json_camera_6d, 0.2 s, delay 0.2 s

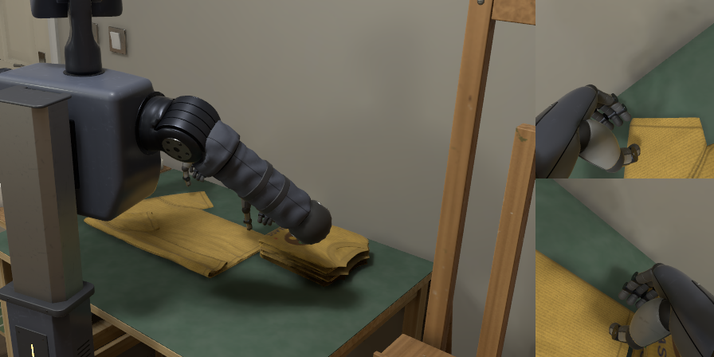R -32 117 1839, -3 93 37, 64 -27 72, 35, tips 15 22 125, 21 72 125, 4 72 125, -12 73 122, -28 74 109. L -222 3 2082, -3 93 38, -64 27 -72, 35, tips 15 -22 124, 21 -72 125, 4 -72 125, -12 -72 122, -28 -75 110. Base. Camera 858, 3 -92 -38
{"right": {"position": [-0.032, 0.117, 1.839], "rotation": [-0.770, -0.259, 0.583, 0.637, -0.271, 0.721], "gripper": 0.035, "thumb": [0.015, 0.022, 0.125], "index": [0.021, 0.072, 0.125], "middle": [0.004, 0.072, 0.125], "ring": [-0.012, 0.073, 0.122], "little": [-0.028, 0.074, 0.109]}, "left": {"position": [-0.222, 0.003, 2.082], "rotation": [0.768, 0.264, -0.584, -0.640, 0.272, -0.718], "gripper": 0.035, "thumb": [0.015, -0.022, 0.124], "index": [0.021, -0.072, 0.125], "middle": [0.004, -0.072, 0.125], "ring": [-0.012, -0.072, 0.122], "little": [-0.028, -0.075, 0.110]}, "base": [0.000, 0.000, 0.000]}

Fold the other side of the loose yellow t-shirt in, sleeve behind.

{"right": {"position": [-0.031, 0.138, 1.850], "rotation": [-0.769, -0.260, 0.584, 0.638, -0.272, 0.720], "gripper": 0.035, "thumb": [0.015, 0.021, 0.125], "index": [0.021, 0.072, 0.126], "middle": [0.004, 0.072, 0.125], "ring": [-0.012, 0.073, 0.122], "little": [-0.028, 0.075, 0.109]}, "left": {"position": [-0.216, 0.028, 2.098], "rotation": [0.768, 0.264, -0.584, -0.640, 0.275, -0.718], "gripper": 0.035, "thumb": [0.015, -0.022, 0.124], "index": [0.021, -0.072, 0.125], "middle": [0.004, -0.073, 0.125], "ring": [-0.012, -0.072, 0.122], "little": [-0.028, -0.075, 0.110]}, "base": [0.000, 0.000, 0.000]}
